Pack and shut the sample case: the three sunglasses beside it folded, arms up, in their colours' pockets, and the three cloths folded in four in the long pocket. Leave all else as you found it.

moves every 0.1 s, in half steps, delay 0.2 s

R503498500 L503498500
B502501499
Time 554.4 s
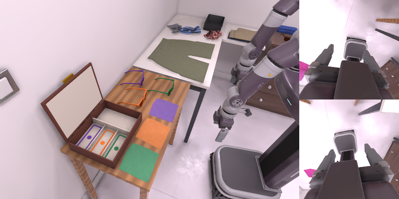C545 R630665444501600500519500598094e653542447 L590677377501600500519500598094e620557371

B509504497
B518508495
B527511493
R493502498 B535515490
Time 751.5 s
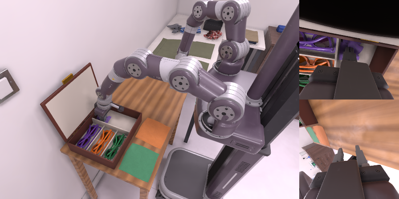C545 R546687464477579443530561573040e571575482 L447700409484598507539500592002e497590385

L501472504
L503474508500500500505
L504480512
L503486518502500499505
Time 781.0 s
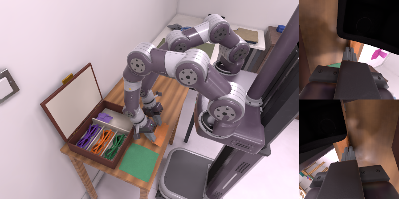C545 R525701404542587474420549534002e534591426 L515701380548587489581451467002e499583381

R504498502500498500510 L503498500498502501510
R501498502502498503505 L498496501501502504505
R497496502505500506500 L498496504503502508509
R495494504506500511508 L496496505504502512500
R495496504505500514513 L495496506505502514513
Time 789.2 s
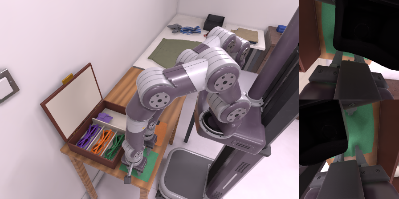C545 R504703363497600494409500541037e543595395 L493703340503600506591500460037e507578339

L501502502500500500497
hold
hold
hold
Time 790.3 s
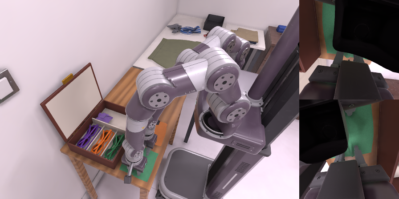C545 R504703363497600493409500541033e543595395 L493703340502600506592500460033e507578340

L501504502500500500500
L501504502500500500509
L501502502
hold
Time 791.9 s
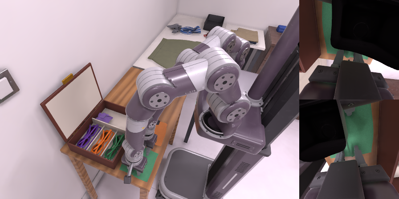C545 R504703363497600493409500541033e543595395 L493703340503600506591500459032e507578339

R502504503501502502500
hold
hold
hold
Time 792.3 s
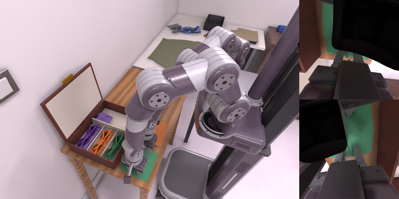C545 R504703363497600493409500541033e543595395 L493703340503600506591500459033e507578340

R503506500
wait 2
R502504503
L501504502
hold
L503502500
R501506502
hold
R504506502500500500497
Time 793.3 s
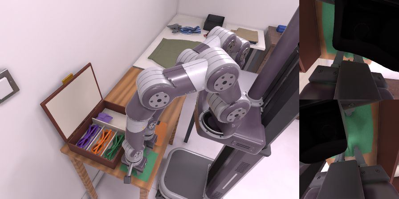C545 R504703363497600494409500542033e543594395 L493703340503600506591500459033e507578340

R504504502500500500490
L501504502
R501504502501500502510
L501502502
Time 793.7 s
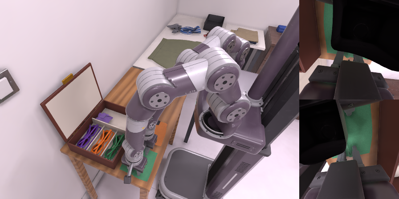C545 R504703363497600493409500542023e543595395 L493703340503600506591500459033e507578339

hold
hold
hold
R502504503498500501495 L501502502500500500496
hold
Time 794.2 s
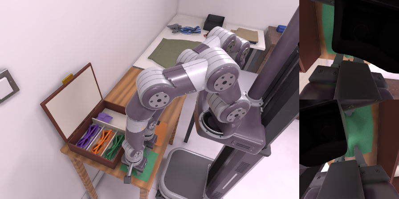C545 R504703363497600494409500542033e543595395 L493703340503600506591500459033e507578340

R502506503 L501502502500500500497
hold
hold
R502504503 L503504500
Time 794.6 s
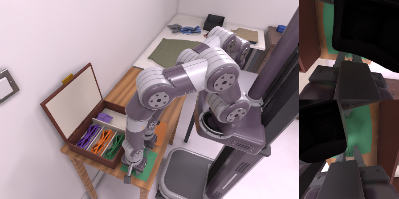C545 R504703363497600493409500542028e543594395 L493703340503600506591500459026e507578340

hold
L501502502
R504506502 L501502502502500499503
hold
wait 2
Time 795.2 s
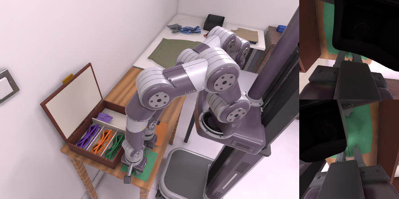C545 R504703363497600493409500542028e543594395 L493703340503600506591500459026e507578340

R502504503500498500495 L503504500500500500497
hold
R501506502501500502500 L503502500
hold
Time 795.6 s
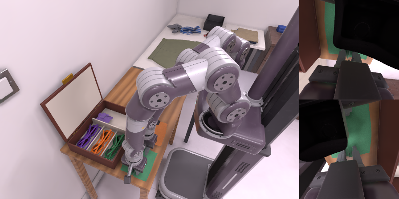C545 R504703363497600493409500541023e543594395 L493703340503600506591500459023e507578340

R504504502500500500496 L501502502500500500496
R504504502500500500500
R502506503500500500497
L501504502
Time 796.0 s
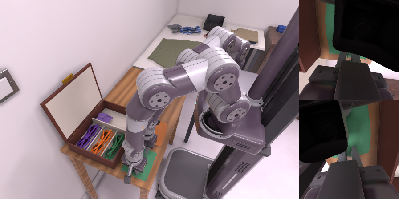C545 R504703363497600493409500541019e543595395 L493703340502600506591500459019e507578340

R501504502500500500497 L501502502502500499495
hold
hold
R502506503
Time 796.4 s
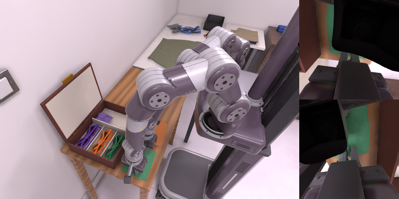C545 R504703363497600493409500541014e543595395 L493703340503600506591500459014e507578340

R502504503501500502496 L503504500500500500496
hold
L501502502500500500497
R503506500
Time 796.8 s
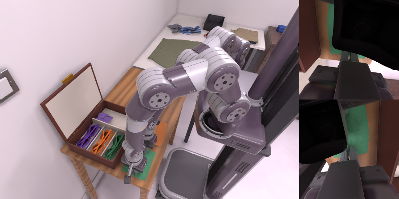C545 R504703363497600494409500541009e543595395 L493703340503600506591500459010e507578339

L503502500500500500505
L503504500
R502504503498500501497 L501504502500500500497
hold
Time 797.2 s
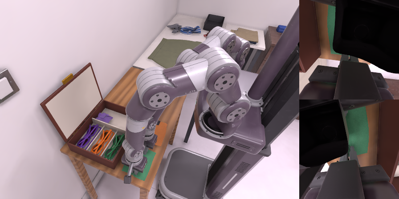C545 R504703363497600494409500541009e543595395 L493703340502600506591500459009e507578340

R502504503500500500500 L501502502502500499504
R504506502500500500503
R504506502500500500495 L503502500500500500495
hold
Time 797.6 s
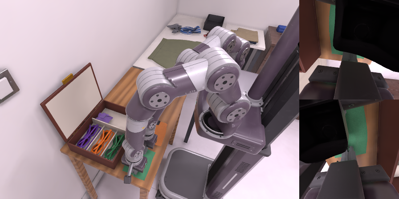C545 R504703363497600493409500541004e543594395 L493703340503600506591500459004e507578340

hold
R502504503
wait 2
R504498502 L501496502
R504490502 L503488500502500499500
R504478502 L502474499
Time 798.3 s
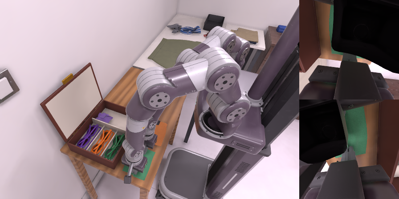C545 R504703363497600493409500541003e543594395 L493703340502600506591500459002e507578340

R504466499 L504466499
R507462500502498499500 L507462500
R509462498 L509464498
R513464498 L512466496
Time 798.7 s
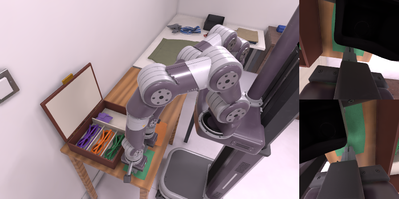C545 R504699363497600493409500541003e544591395 L494699340503600507591500459002e508574339

R516468495 L515468496
R522472493 L521470494
R527476492 L527474492
R530478493 L531480492
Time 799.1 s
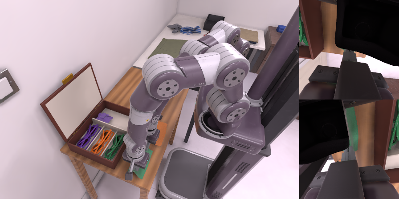C545 R506692362497600494409500540003e546584395 L496692339503600507591500459002e511567339

R533484490 L533484490
R534490489 L534490489
R533498488 L536498488
R535502486 L535504486
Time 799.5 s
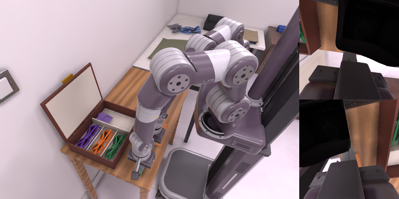C545 R512688361497600494409500541003e549579394 L501688337503600507591500459002e516563338

R533506488 L533506488
R527508490 L527506490
R520508493 L520506493
R510504497 L510504497
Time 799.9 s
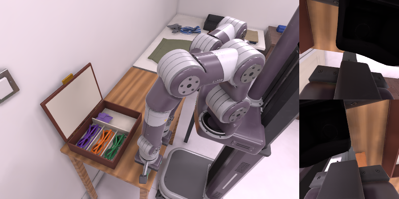C545 R519688358497600494409500541003e552578392 L508688335503600507591500459002e521563336

hold
hold
hold
hold
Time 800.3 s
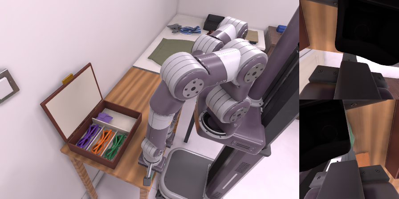C545 R521690357497600494409500541003e553578391 L510689334503600507591500459002e522564335

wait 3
R503502500 L501502502
R500506500497502500500 L502506503
R496508501498502497500 L500508503499502496500
R491506504495500494500 L494508505497502492500e466506501
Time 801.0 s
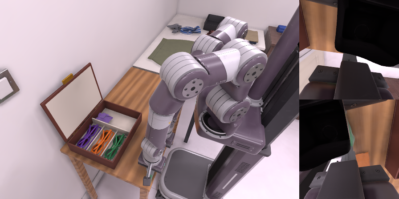C545 R521690357497600494409500541003e553578391 L510690334503600507591500459002e522564335

R486504508495500494500 L488506507497500492500
R484502512497500492500 L486502511497500492500
R486500511498500494500 L486500511498500494500
R484500509496500495500 L484500509496500495500
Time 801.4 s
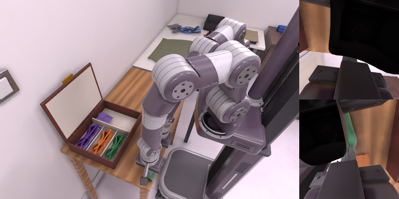C545 R519692358502600491409505541003e550581393 L508692334508600505591495459002e514566336

R486502508495500494500 L484500509496500495500
R486504508496502491500 L484502509497500492500
R486504508496500491500 L486506508496500491500
R486506508496500491500 L486506508496500491500
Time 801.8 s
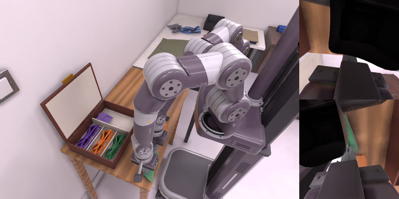C545 R516692359506599489409510541003e547583394 L505692336512599503591490459002e511566338

R489508508496500491500 L488506507496500491500
R489508508496500491500 L488508507496500491500
R489508508496500491500 L489510506496500491500
R490510507496500491500 L490510507494500489500
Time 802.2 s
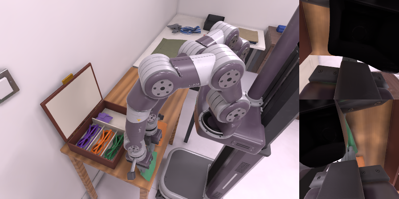C545 R512693360513598486410518541003e543587397 L502693337519598500590483459002e508569341

R490512507496502491500 L490510507494500489500
R490512507496500491500 L490510507494500489500
R490512507494500489500 L491512504496500491500
R492512506494500489500 L491512504496500491500
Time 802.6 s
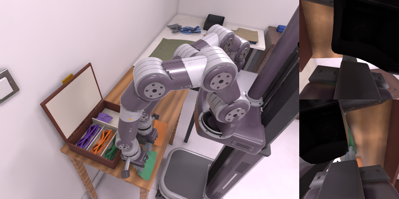C545 R510696361520597483412525540003e540592399 L499696339526596496588475460002e504574344

R494514505496500491500 L492514506496500491500
R494514505497500492500 L492514506497500492500e476522508
R496512505496500495500 L495510504496500495500e482518506
R497508502498502497500e488514501 L498508504498500497500e488514504
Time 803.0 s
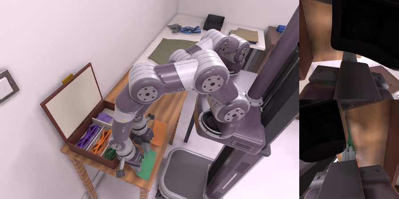C545 R507699362527594480414533539003e537599401 L497699340533594493586467461002e501579346

hold
R501498502
hold
hold
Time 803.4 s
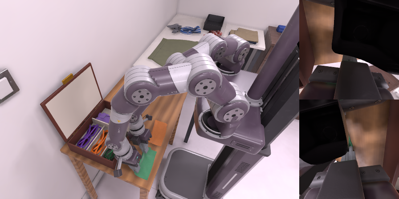C545 R506701363530593479415536539003e535602401 L496701340536593492585464462002e498582347

R501496502 L502496499
R501492502501498502500 L502492499501500502500
R500486500502498503500e498482494 L500486500502500503500e504496495
R502484499502498506500 L501484502502500506500
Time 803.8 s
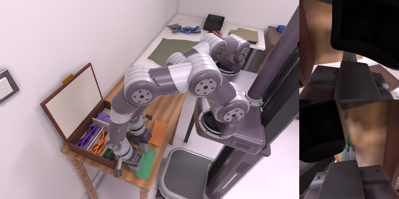C545 R506701363529593479415536539003e535602402 L496701340536593492585464461002e498581347

R501484502503500508500 L500484500502500509500
R500486503504500509500 L501486502503500510500
R494492505504498509500 L494490505504500509500
R489498506504498509500 L488498507504500509500
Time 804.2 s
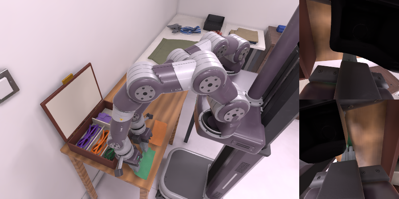C545 R505698363525595481413531539003e535598400 L495698340531595494587469461002e500578346

R488504507503500508500 L485504506503500508500
R489506506503502508500 L488508507503500508500
R490510507502500506500 L492510506502500506500
R494510505502500506500 L495510504502500506500
